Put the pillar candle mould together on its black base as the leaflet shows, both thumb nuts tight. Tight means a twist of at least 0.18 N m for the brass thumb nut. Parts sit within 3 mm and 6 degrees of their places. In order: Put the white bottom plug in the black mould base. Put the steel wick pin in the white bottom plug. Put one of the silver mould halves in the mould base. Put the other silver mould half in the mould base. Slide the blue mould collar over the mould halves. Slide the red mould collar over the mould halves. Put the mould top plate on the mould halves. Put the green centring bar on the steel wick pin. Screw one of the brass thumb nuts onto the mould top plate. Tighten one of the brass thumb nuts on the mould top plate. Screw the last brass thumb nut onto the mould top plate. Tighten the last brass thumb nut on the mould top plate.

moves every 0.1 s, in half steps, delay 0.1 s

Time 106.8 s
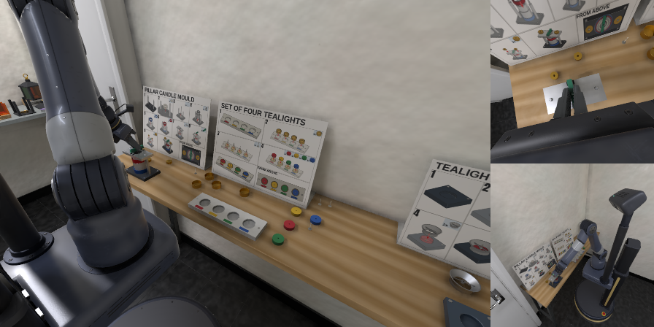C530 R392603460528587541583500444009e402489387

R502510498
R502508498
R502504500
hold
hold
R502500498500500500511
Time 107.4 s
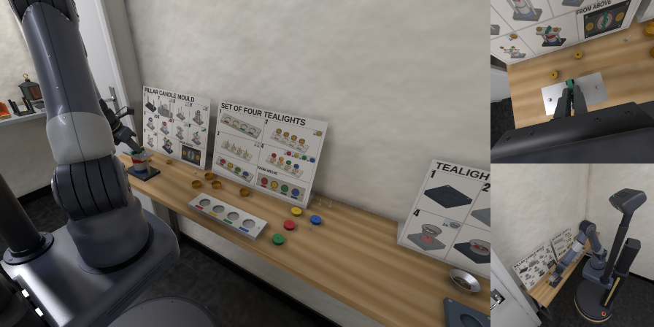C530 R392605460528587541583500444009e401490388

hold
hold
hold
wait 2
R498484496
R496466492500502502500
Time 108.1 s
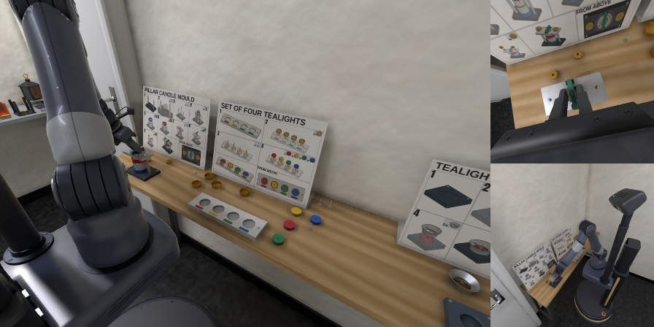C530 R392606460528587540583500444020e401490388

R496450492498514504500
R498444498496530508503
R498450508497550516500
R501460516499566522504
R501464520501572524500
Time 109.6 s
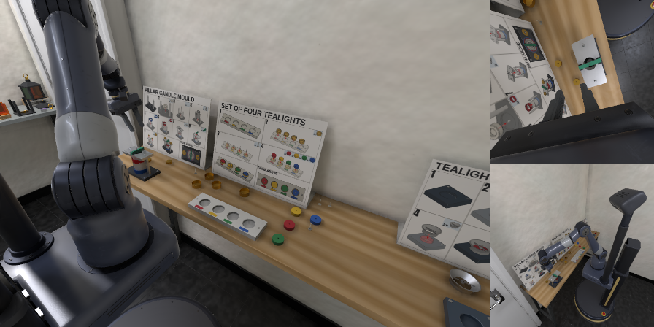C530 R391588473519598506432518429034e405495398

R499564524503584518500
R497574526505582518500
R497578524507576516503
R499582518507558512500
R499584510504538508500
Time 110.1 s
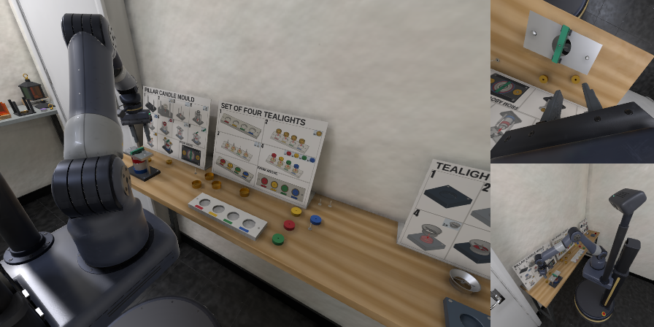C530 R390606480504600498400504497040e407506411

R498574504504520504500
R500562502
R502544498502502502500
R502526498
R502510498
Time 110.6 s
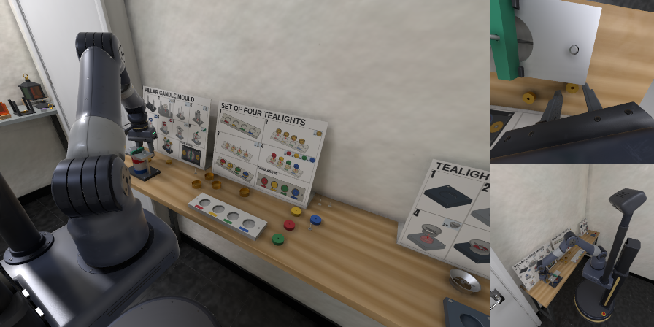C530 R390625482500600500401500516040e406514418

hold
hold
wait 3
R500496498
hold
R500498498
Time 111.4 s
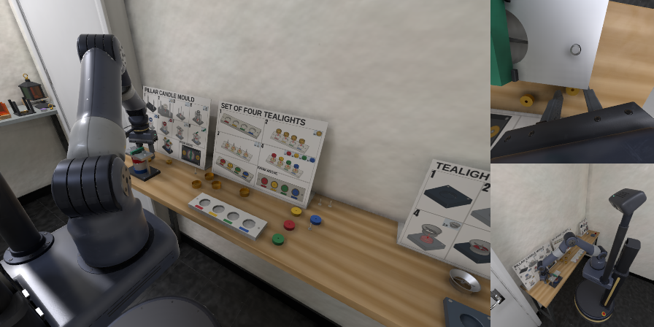C530 R390626482500600500401500516040e406515418

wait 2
R500506498
R500514498500502500500
R500518498
R500516498500502500500
R500508498500502500500
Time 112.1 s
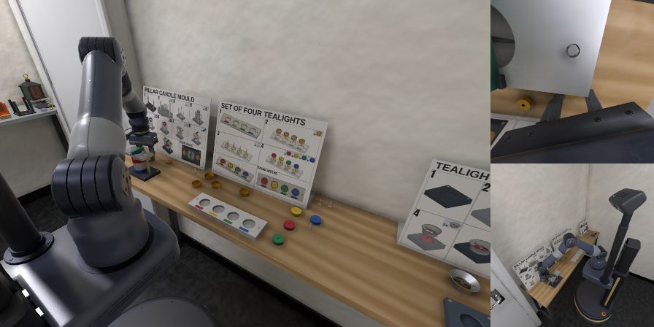C530 R390630482500600500401500517040e406517419

hold
hold
R502498498500500500460
hold
hold
hold
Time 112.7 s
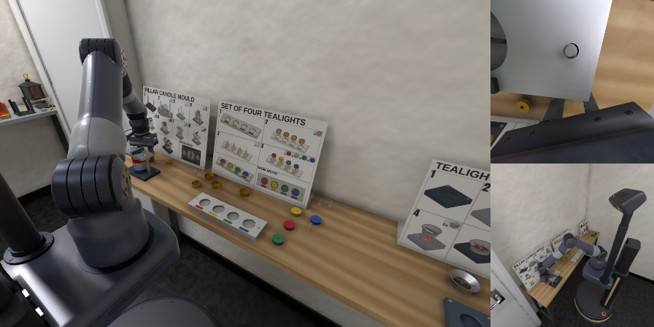C530 R390630482500600500402500518029e405517420

hold
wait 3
R500482498
R500464500
R500442500
R500426498500496500500
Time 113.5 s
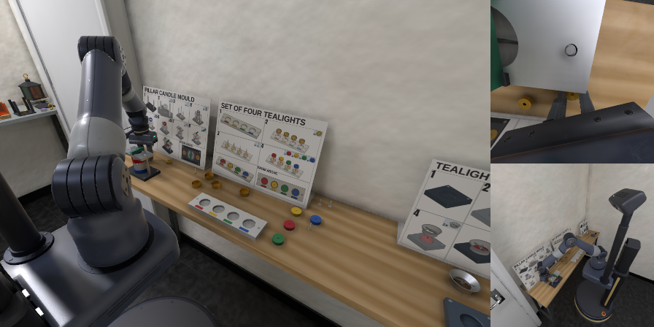C530 R390627482500600500402500518024e406515418

R500414494500474500500
R497412490500450500500
R495424486498432500500
R493434484498424500500
R493440484498420500500
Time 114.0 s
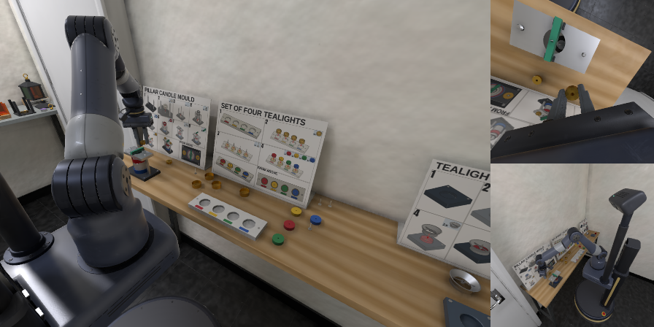C530 R389606481500600500401500485024e407505410

R493442484500420502500
R493444486500418502500
R493448484498418500500
R493458484498420500500
R495464486498420502500
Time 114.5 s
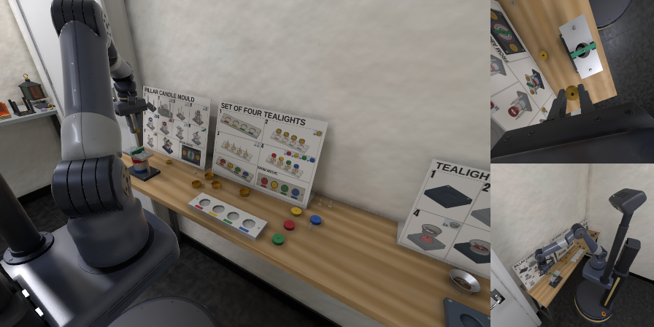C530 R387591477500600500438500421024e408498403

R495472484498420502500
R493480484500418502500
R493488484500420500500
R493496484500420500500
R493504484498420500500
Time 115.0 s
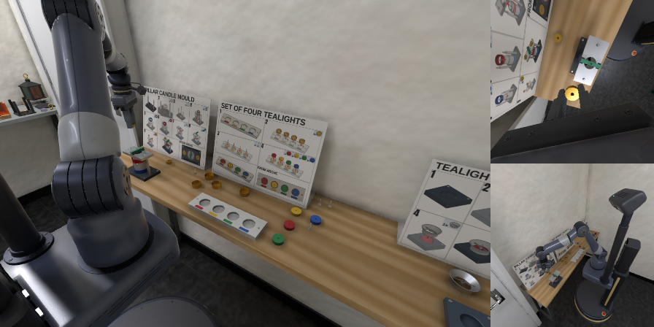C530 R385585473500600500510500400024e408494398

R495512484498418502500
R495520486500418502500
R495522486500420502500
R495524484500420500500
R493526482498420500500
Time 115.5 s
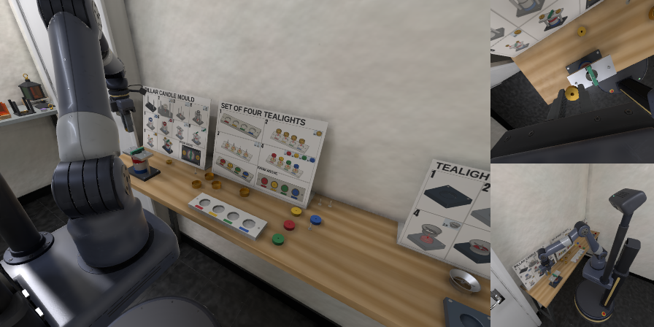C530 R383589470500600500575500434024e407494397

R493526484498428502500
R495528488500440502500
R500536492500458502500
R500540494500478500500
R502532496500492500500
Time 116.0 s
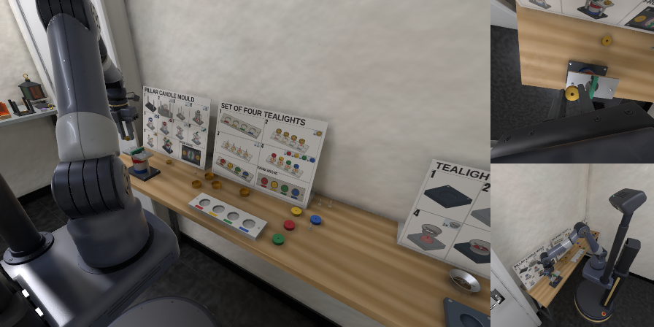C530 R381597467500600500599500488024e405495398

R502520498
R502508498
hold
hold
hold
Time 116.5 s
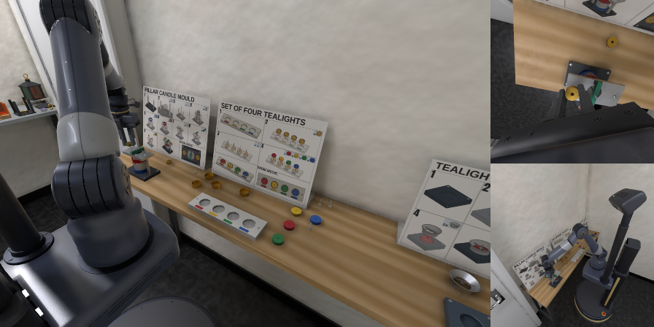C530 R381602466500600500600500492024e405497400

R500500498
R500504496502500502500
R500508494
R502508496
R502508498
R502508498
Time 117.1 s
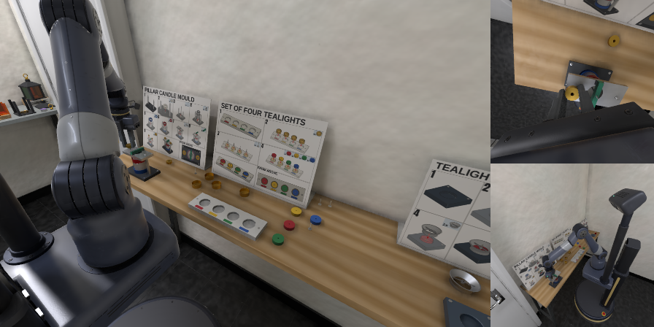C530 R381604466499600501600501492024e405497400

R500506498
hold
hold
R500498498
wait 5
R500498498500548500500
R500498498500598500500
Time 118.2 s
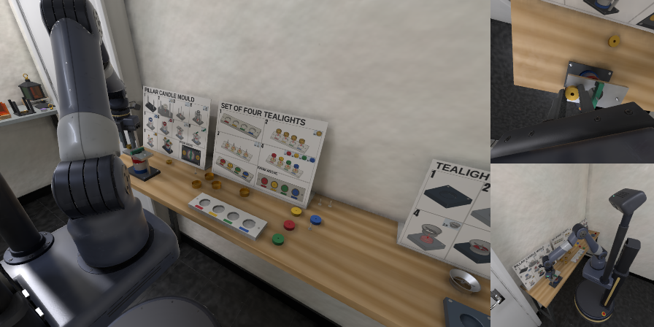C530 R381605466499600501600501492024e405497401

R500498498502618500500
R500498498502624500500
R500498498502620500500
R498498498502624500500
R498498498502622500500
